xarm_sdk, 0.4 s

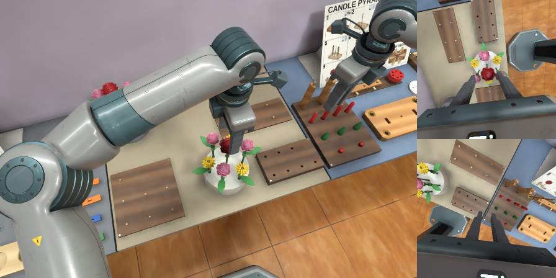R 592 -343 247, 1 0 -100, 31 -95 0, 26. L 575 -34 256, 0 0 -100, -100 1 0, 65. Base. Camera 298 90 793, 47 -12 -88, -29 -96 -2
right.set_servo_cartesian([591.8, -343.3, 246.9, 180.0, -0.5, 18.1])
right.set_gripper_position(172)
left.set_servo_cartesian([574.8, -34.4, 256.1, -179.9, -0.1, -90.4])
left.set_gripper_position(435)
base.move(0.0, 0.0, 0.0)

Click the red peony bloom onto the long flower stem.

right.set_servo_cartesian([591.4, -343.7, 246.8, 179.9, -0.5, 18.1])
left.set_servo_cartesian([574.3, -33.9, 217.0, -180.0, -0.1, -90.3])
